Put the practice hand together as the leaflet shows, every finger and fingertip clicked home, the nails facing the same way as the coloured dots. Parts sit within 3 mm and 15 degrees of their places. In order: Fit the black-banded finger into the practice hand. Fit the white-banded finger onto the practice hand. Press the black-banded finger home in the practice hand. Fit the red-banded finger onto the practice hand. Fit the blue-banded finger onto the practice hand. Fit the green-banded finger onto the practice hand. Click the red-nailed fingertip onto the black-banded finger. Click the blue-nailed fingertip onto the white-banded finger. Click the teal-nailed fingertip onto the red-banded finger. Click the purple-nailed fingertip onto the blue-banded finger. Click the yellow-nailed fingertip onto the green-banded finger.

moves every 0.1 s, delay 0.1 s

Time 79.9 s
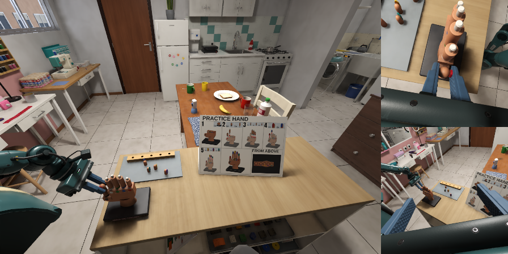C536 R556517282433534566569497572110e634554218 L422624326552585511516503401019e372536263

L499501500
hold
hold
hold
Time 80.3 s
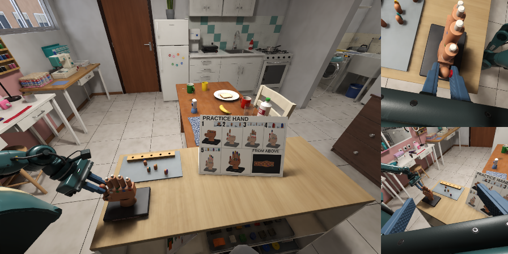C536 R556517282433534566569497572110e634554218 L422624326552585511516503401019e372535262

hold
L499500500500500501500
L499499500
hold
hold
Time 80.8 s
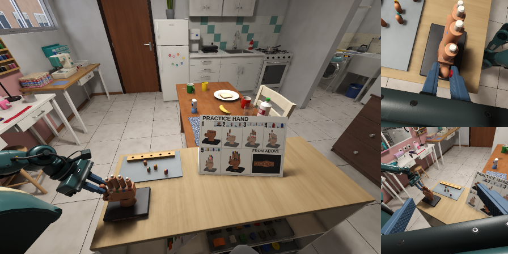C536 R556517282433534566569497572110e634554218 L422624326551585511516503401019e372535262

L499499500500500500510
hold
hold
hold
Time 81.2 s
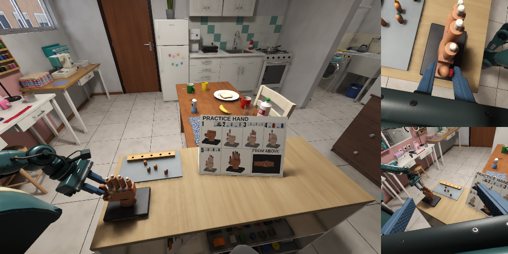C536 R556517282433534566569497572110e634554218 L422624326551585511516503401029e372535262

L501497500
L501483500
L501467501500499501500
L501450504499497504500
L502443509498495507500
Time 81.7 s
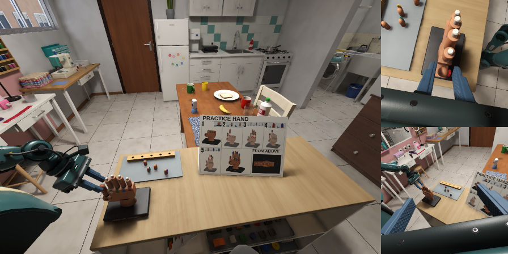C536 R556517282433534566569497572110e634554218 L422617326551586511516503401029e372533259

L507450523498494509500
L512466537497493510497
L516496546496492511500
L517524549496491512500
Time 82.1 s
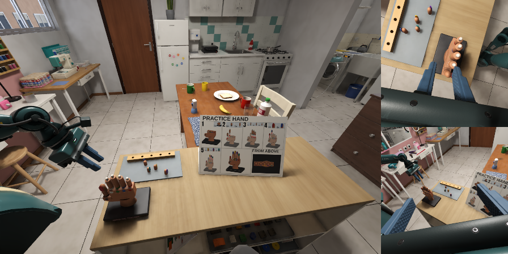C536 R556517282433534566570497572110e634554218 L424597334539591512524502403029e372533262

L517542547496491512500
L516548545496491512500
L515550543495491512500e532536554
L514551541495491512500
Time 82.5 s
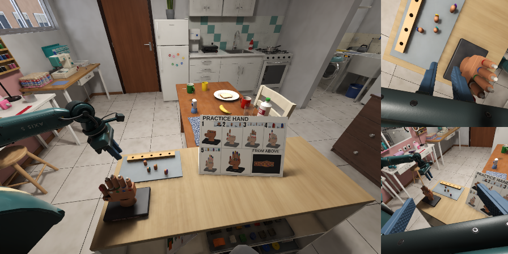C536 R556517282433534566570497572110e634554218 L431610354522597509536501407026e380548286

L514550541496492511500
L514550538496493510500
L512546533497495508500
L510540527498496506500
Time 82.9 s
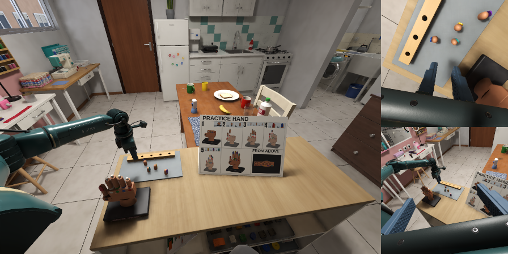C536 R556517282433534566570497572110e634554218 L437630370507600503548499412026e397561305

L506531519499498504500
L504523512
L501514505
hold
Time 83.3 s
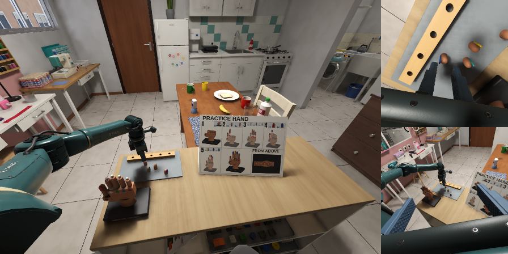C536 R556517282433534566570497572110e634554218 L440644379502600500551499414026e411568313

hold
hold
L500512500
L500523500
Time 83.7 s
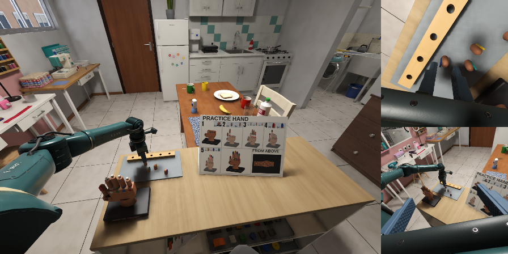C536 R556517282433534566570497572110e634554218 L440645379501600501551500414026e411569313

L500526500
L500518501500500500474
L500510500
hold
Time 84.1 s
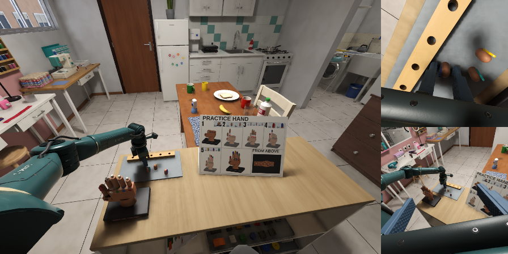C536 R556517282433534566569497572110e634554218 L440654379501600500551499414025e415572314

hold
L500499499500499500500
L498486493500494500500
L496473487500486500500
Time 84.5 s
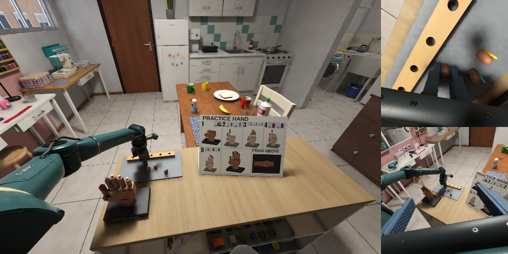C536 R556517282433534566569497572110e634554218 L440655379501600500551500414017e415573314

L494465480500474500500
L494467474499464500500
L494470473499459500500
L494474475499458499500
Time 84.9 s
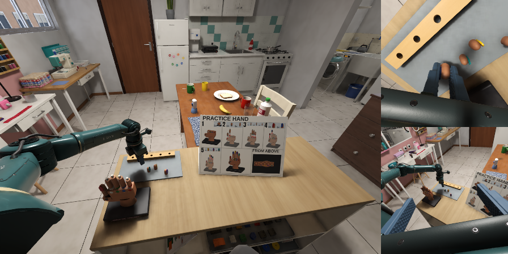C536 R556517282433534566569497572110e634554218 L438642372501600501577500436017e403566308

L494477477499458499500
L494478477499458500500
L495479478500458500500
L495479479500457500500
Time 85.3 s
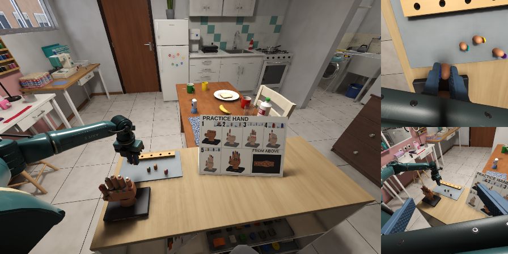C536 R556517282433534566569497572110e634554218 L436632362502600501600499490017e393561301

L494480479499457499500
L494480479499458499500
L494480479499458500500
L495480479500458500500
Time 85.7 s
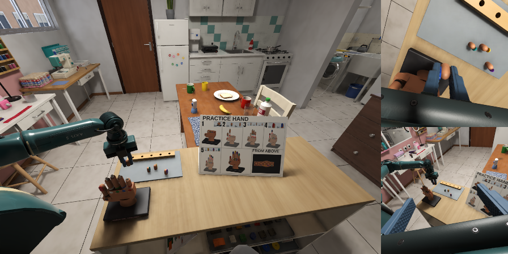C536 R556517282433534566569497572110e634554218 L433623353502600501587498549017e386556295

L495480477500457500500
L494479476500458500500
L493477474500458500500
L492476471500458499500
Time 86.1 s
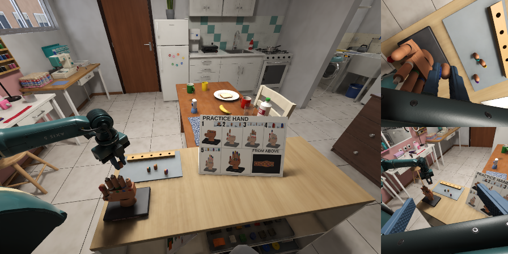C536 R556517282433534566569497572110e634554218 L431615343501600503544497590017e381550287

L492477468499461499500
L491480467499467500500
L493492474499480500500
L496505484
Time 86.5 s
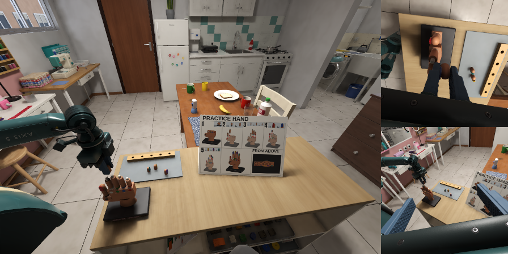C536 R556517282433534566569497572110e634554218 L428606330500600503491497600017e375541276

L498508493
L499504498
hold
hold
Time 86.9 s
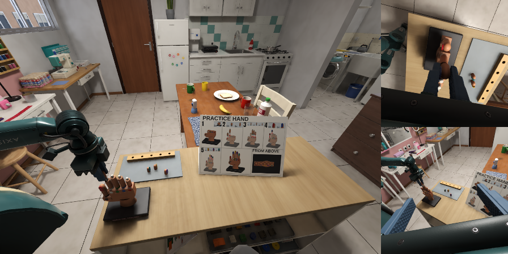C536 R556517282433534566569497572110e634554218 L427607326500600502485498599017e374538273

hold
L502501501
L504501501
L504503500
L502505500
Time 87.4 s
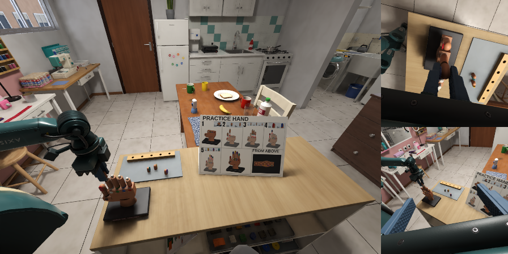C536 R556517282433534566569497572110e634554218 L427607326500600502485498599017e375539274

L500506500
L500506500
L500506500
L500507500
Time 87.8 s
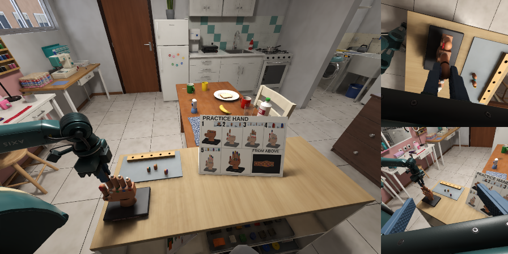C536 R556517282433534566570497572110e634554218 L428609326501600502485498599017e375539275

L500509500
L500510500
L500511500
L500510500
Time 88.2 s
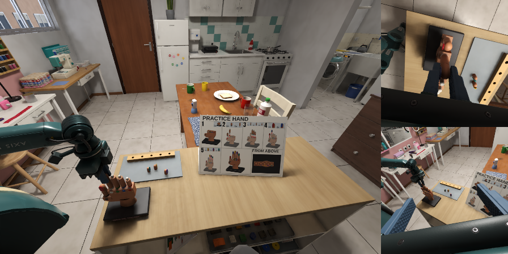C536 R556517282433534566569497572110e634554218 L428611327500600503485497599017e375540275

L500501500
hold
hold
hold
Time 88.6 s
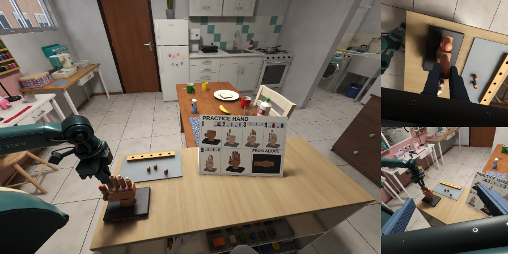C536 R556517282433534566569497572110e634554218 L428611326500600502485498599017e375540275

hold
hold
L500500500
L500499500
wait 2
L500499500500500500510
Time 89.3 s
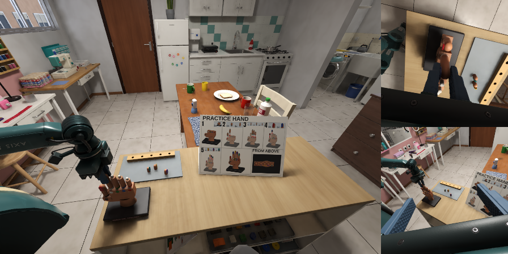C536 R556517282433534566569497572110e634554218 L428611326500600502485498599017e375540275

hold
hold
hold
L500491500500501500500
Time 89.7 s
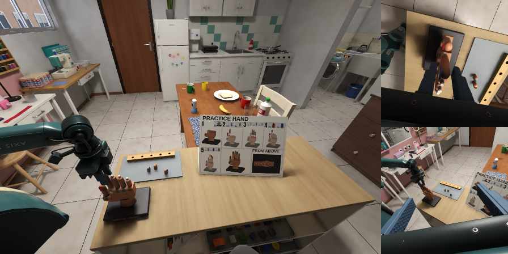C536 R556517282433534566569497572110e634554218 L428611326500600502485498599027e375540275

L500475500500503500500
L502459505500511500500
L506450513500524500500
L511464523500534500500
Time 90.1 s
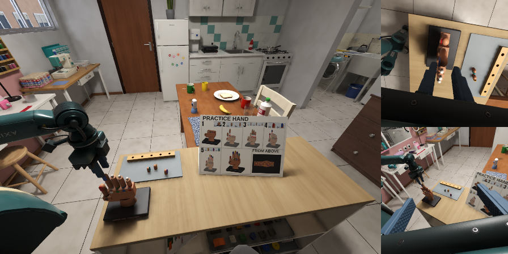C536 R556517282433534566569497572110e634554218 L428599328501600502496498600027e375538274

L516496534500539500500
L517525537499542501506
L516538534499542501500
L514540529500542500500
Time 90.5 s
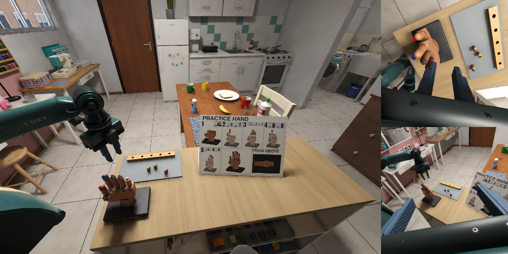C536 R556517282433534566570497572110e634554218 L434599340501600501550499587033e380547286

L513541527501542500500
L512543526501542500500
L513544527501542500500e521520521
L513546528501542501500
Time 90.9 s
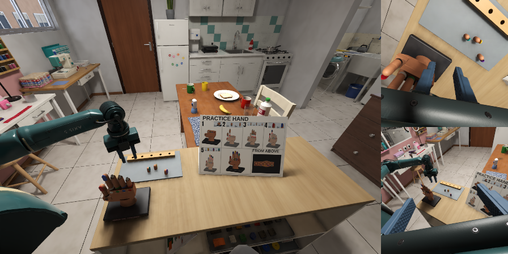C536 R556517282433534566570497572110e634554218 L440615352502600500590498544033e387557296

L514548530501542501500
L513549528501537500500
L511546525501530500500
L508539519501521500500
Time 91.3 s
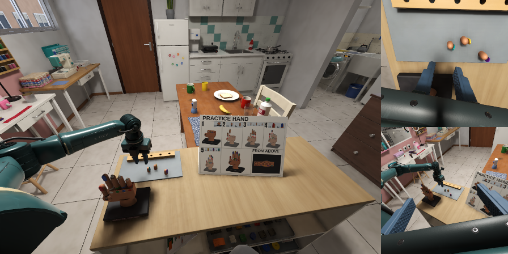C536 R556517282433534566570497572110e634554218 L445634364502600500600498490033e398566304

L506530512501512500500
L502519506
L500509502
hold
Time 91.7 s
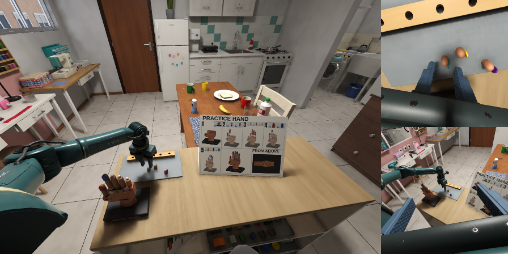C536 R556517282433534566570497572110e634554218 L447645369501600500597499475033e406572308

L501500500500501500500
hold
L500500500500500500500
L500507500500500500500
